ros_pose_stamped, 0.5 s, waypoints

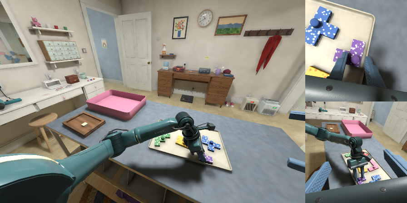R 363 -176 324, 39 88 -28, 88 -28 38, 110. L 481 -60 38, 7 -52 -85, -99 -14 0, 35. Base. Camera 113 36 487, 80 35 -48, 40 -92 0
right_pose: {position: {x: 0.3628, y: -0.1763, z: 0.3239}, orientation: {x: -0.569, y: -0.560, z: -0.560, w: 0.220}}
right_gripper: {position: 0.1100}
left_pose: {position: {x: 0.4809, y: -0.0596, z: 0.0384}, orientation: {x: 0.725, y: -0.633, z: 0.206, w: 0.177}}
left_gripper: {position: 0.0354}
base: {forward: 0.0000, left: 0.0000, turn_left: 0.000}

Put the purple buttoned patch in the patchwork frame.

left_pose: {position: {x: 0.4812, y: -0.0618, z: 0.0348}, orientation: {x: 0.725, y: -0.633, z: 0.206, w: 0.178}}
left_gripper: {position: 0.0104}
base: {forward: -0.0001, left: 0.0002, turn_left: 0.000}
